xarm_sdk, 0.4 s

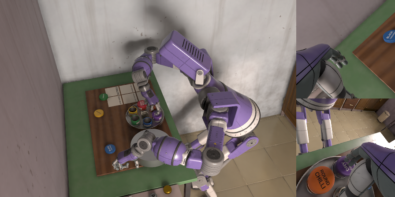R 360 -113 82, 10 -14 -99, -57 81 -17, 87, tips 15 -4 124, 24 99 125, 6 96 126, -10 40 66. L 560 301 116, 0 0 -100, -99 17 0, 79, tips 15 1 125, 24 -93 126, 6 -94 126, -10 -40 66. Base. Camera 572 1262 1396, -10 -74 -67, -98 18 -5
right.set_servo_cartesian([360.4, -112.8, 81.6, -170.4, 0.0, -144.8])
right.set_gripper_position(769)
right.move_thumb(14.9, -4.2, 124.4)
right.move_index(23.8, 99.0, 125.4)
right.move_middle(5.9, 96.3, 125.9)
right.move_ring(-10.3, 40.3, 66.3)
left.set_servo_cartesian([559.5, 301.0, 116.0, 179.8, -0.1, -99.9])
left.set_gripper_position(700)
left.move_thumb(14.6, 0.5, 124.6)
left.move_index(24.0, -93.2, 125.5)
left.move_middle(6.2, -94.0, 125.7)
left.move_ring(-10.2, -40.1, 65.9)
base.move(0.0, 0.0, 0.0)

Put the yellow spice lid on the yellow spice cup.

right.set_servo_cartesian([394.7, -121.9, 109.3, -169.9, 0.0, -151.7])
right.set_gripper_position(807)
right.move_thumb(14.9, -5.8, 124.4)
right.move_index(23.8, 100.0, 125.3)
right.move_middle(6.5, 100.3, 125.3)
right.move_ring(-10.3, 40.3, 65.5)
left.set_servo_cartesian([559.3, 301.4, 116.4, 179.8, -0.1, -99.9])
left.set_gripper_position(702)
left.move_thumb(14.7, 1.0, 124.6)
left.move_index(24.0, -93.4, 125.5)
left.move_middle(6.1, -94.1, 125.8)
left.move_ring(-10.2, -40.0, 65.5)
base.move(-0.1, 0.0, 0.0)
